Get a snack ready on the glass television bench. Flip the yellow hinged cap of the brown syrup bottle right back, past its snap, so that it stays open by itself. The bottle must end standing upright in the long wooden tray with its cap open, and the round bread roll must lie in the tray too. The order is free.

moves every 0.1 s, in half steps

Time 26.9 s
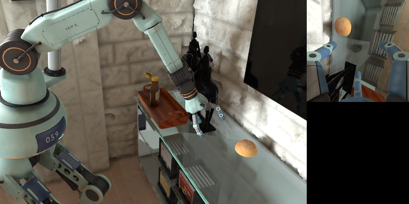C528 R559652490552585494415552506114t500435647i556532647m444532647e477528477

R590522466495518482500
R589524479497516481500t500498500i502501500m498501500
R585526496499512479500
R581526508499508479500t500499500
R570524513500506481500
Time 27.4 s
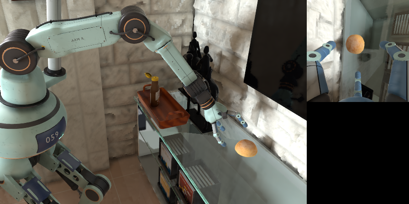C528 R580658486563577486425564514117t500433647i558533647m443533647e483547478

R552518514501504483500
R530510509
hold
hold
hold
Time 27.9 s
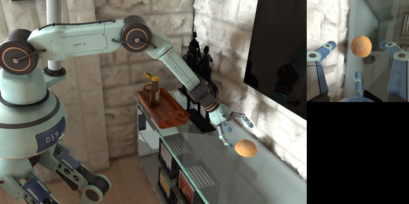C528 R587660487568572485430569516117t500433647i558533647m443533647e484556480

hold
R512520500
R525538498t500502500i499500500
R530548495t500506501i494497501m505497501
R530546495t500504500i497498500m503498500
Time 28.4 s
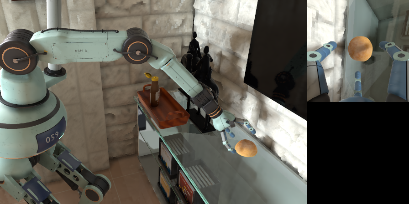C528 R591667487568572485430569516115t500435647i557533647m443533647e485566480

R527540494i497498500
R523532495t500501499i498499499m501499499
R518524495t500502499m502499499
R514518496t500499500i498499500m502499500
R508512497t500505500i492496500m507496500
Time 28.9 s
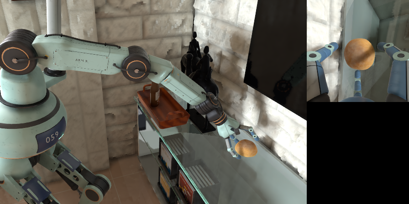C528 R597675485568572485430569516106t500438646i552530646m447529647e483582480

R502510499t500500501i498499500m502500500
Rt500505500i494497500m507498500
R500506500t500508500i490495500m511496500
Rt500502500i501502500m500503500
Ri504504500m497505500
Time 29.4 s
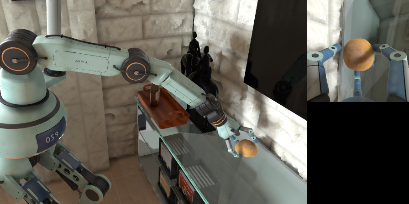C528 R597676485568572485430569516087t500446647i544524647m456523647e483584480

Ri508506500m493507500
Rt500505499i494498500m506499500
Rt500512500i489495500m511496500
Rt500512500i489495500
Rt500512500i491496500m505498500
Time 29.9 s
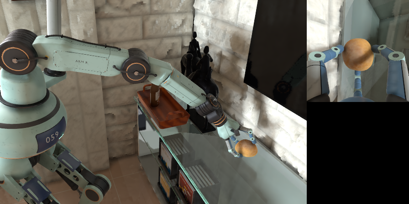C528 R597676485568572485430569516076t500453647i540523647m461522647e483584480

Rt500505500i495498500m505498500
Rt500505500i496498500
Ri496498499m505498499
Rt500507498i491495498m509495498
Rt500510498i487492497m513493497
Rt500510498i487493497m512493497
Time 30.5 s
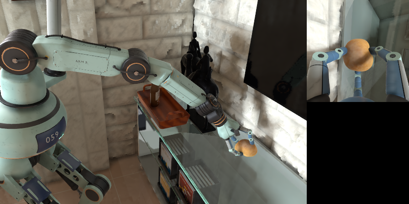C528 R597676485568572485430570516056t500464646i531517645m469518645e483584480

Ri491495498m509495498
Ri495497500m505497500
Rt500503500i497498500m503499500
Rt500502500i498499500m502499500
Rt500501500i498499500m501499500
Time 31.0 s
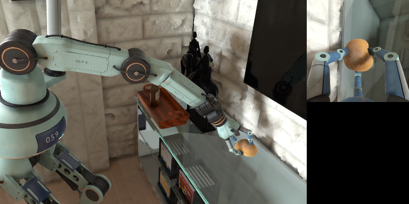C528 R597676485568572485430570516050t500466646i528516646m472516646e483584480

R499496498t500501500i499500500m501500500
R490474495
R479450492t500501500i499500500m501500500
R461434494500498500500t500501500i499499500
R444432498500496500500m501499500
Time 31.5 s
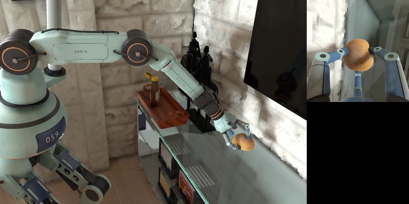C528 R591665484569571485430570515054t500465646i530518647m470518646e485567479

R427438504501494502500t500501500m501499500
R413446508501490502500
R408456511499488503500t500501500i499499500
R405460515499488503500
R405462522499488503500
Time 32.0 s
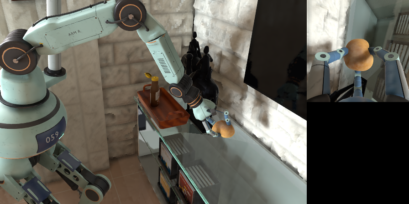C528 R570653487569572491429570509055t500465647i531518647m469518647e480537477

R409466532499486503500
R415472545500486504500
R420478556500486504500
R424482567499486506500
R431486575500486507500
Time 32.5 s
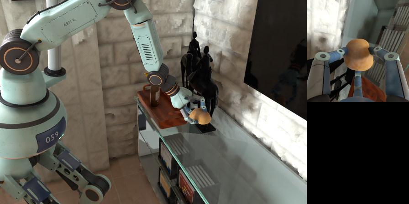C528 R547646500568573500427568499055t500465647i531518647m469518647e473522481

R436490581500486507500
R442494584498486508500
R448496590498486508500
R453500589500488507500
R455502590500488507500
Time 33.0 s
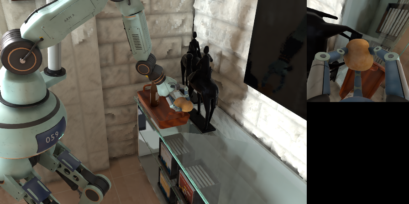C528 R531644523562578507423563489055t500465647i531518647m469518647e467517493

R457502592498488508500
R456502595499488510500
R458502593501488509500
R460500587500488507500
R464500577499488506500
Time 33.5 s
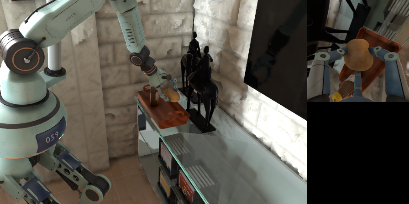C528 R518645550555583514420556479055t500465647i531518647m469518647e461518506

R470500562499490506500
R481502541500494504500
R491500520
hold
hold
hold
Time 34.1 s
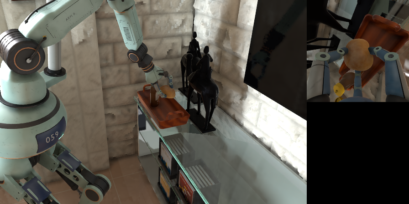C528 R515645558552584516420555476055t500465647i531518647m469518647e459518511

hold
R503528501
R503558501
R506574501
R507576503
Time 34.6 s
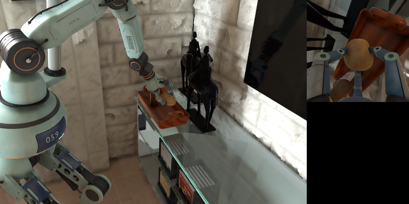C528 R516657558552584515419554476055t500465647i531518647m469518647e462527514

R507574503
R506572501
R506556501
R503540501
R500520500
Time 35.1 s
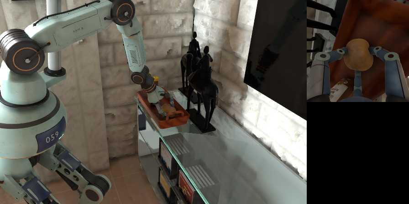C528 R517673559552584515420554476055t500465647i531517647m469518647e466541517

hold
R500500500
hold
Rt500501500m501500500
Rt500496500i503502500m497502500
Rt500488500i510506500m490506500
Rt500483500i515509500m485509500
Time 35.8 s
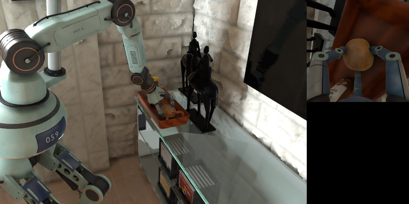C528 R517673559552584516420555476062t500461647i534519647m466519647e466542518

Rt500485500i513508500m487508500
hold
hold
hold
R500496500m499500500
R494476499
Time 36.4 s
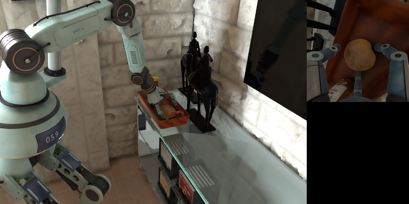C528 R517673559552584516420555476092t500446647i546527647m454527647e466542518

R489452498
R483434496
R478424495t500497500i503502500m497502500
R473422491
R469422489t500495500i505503500m495503500
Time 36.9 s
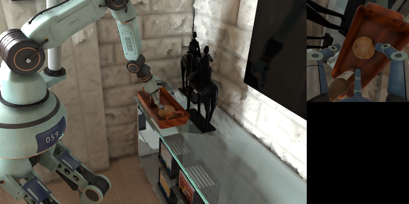C528 R512655557552584516420555476096t500444647i548528647m452528647e461525514

R467430490
R469438492t500495500i505502500m496503500
R469444492m497502500
R470444491t500496500i504502500m496502500
R476454492
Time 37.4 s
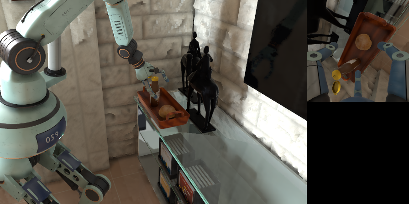C528 R503638555552584516420555476108t500438647i554531647m446531647e453509508

R480464494
R488480496
hold
hold
R501500502
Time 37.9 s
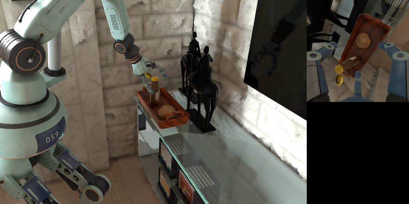C528 R500633554552584516420555476112t500437647i555532647m445532647e450505506

hold
hold
hold
hold
hold
